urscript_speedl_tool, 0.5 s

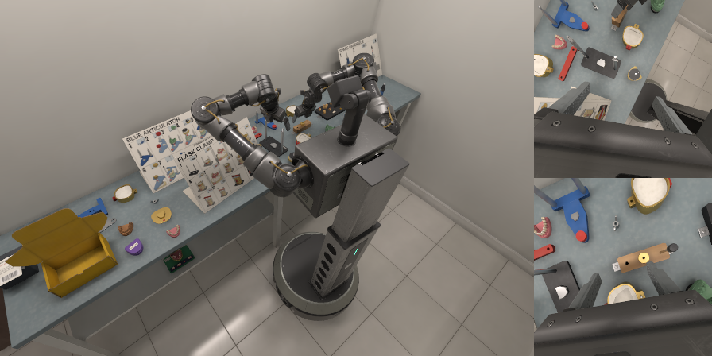R 191 988 1310, -21 92 33, 84 0 54, 80. L 50 817 1044, 25 91 32, 79 0 -61, 110. Base. Camera 1102, 0 76 65, 100 0 0

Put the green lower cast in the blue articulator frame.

speedl(in_tool([-0.108, 0.203, -0.028, -0.18, -0.01, 0.42]), a=5) # right
rq_move(69) # right
speedl(in_tool([0.000, 0.000, 0.000, 0.00, 0.00, 0.00]), a=5) # left
rq_move(0) # left
set_base([0.000, 0.000, 0.000])
